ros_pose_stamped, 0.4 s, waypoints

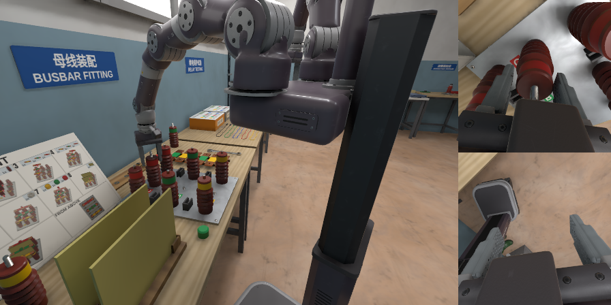R 283 -469 1282, 0 0 -100, 0 -100 0, 94. L 565 162 981, 0 0 -100, -35 -94 -1, 57. Base. Camera -187 573 1351, 59 -71 -39, -77 -64 1
right_pose: {position: {x: 0.2833, y: -0.4695, z: 1.2825}, orientation: {x: -1.000, y: 0.000, z: 0.001, w: 0.001}}
right_gripper: {position: 0.0940}
left_pose: {position: {x: 0.5649, y: 0.1621, z: 0.9810}, orientation: {x: -0.984, y: 0.178, z: -0.001, w: 0.002}}
left_gripper: {position: 0.0566}
base: {forward: 0.0000, left: 0.0000, turn_left: 0.000}

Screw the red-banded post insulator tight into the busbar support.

right_pose: {position: {x: 0.2835, y: -0.4693, z: 1.2825}, orientation: {x: -1.000, y: 0.000, z: 0.000, w: 0.001}}
left_pose: {position: {x: 0.5647, y: 0.1618, z: 0.9804}, orientation: {x: -0.955, y: -0.296, z: 0.001, w: 0.000}}
base: {forward: 0.0002, left: 0.0001, turn_left: 0.000}
